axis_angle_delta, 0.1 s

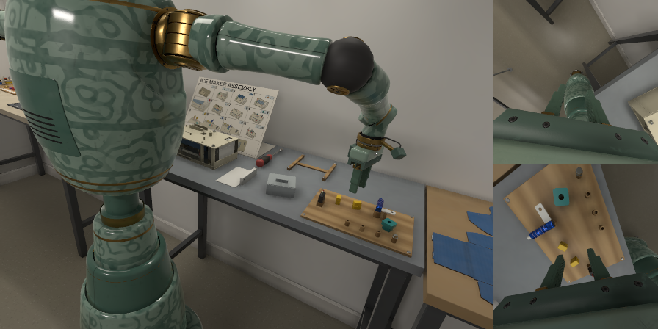R 334 -604 959, -1 0 -100, -97 26 1, 44. L 254 387 1023, 0 0 -100, 61 -79 0, 38. Base. Camera -461 -666 1332, 80 43 -42, 50 -86 7

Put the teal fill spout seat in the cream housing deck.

right position: -1.1 -4.9 -1.1; rotation: -0.10 0.04 -0.99 4.5
left position: 0.0 0.0 0.0
base: 0.0 0.0 0.0
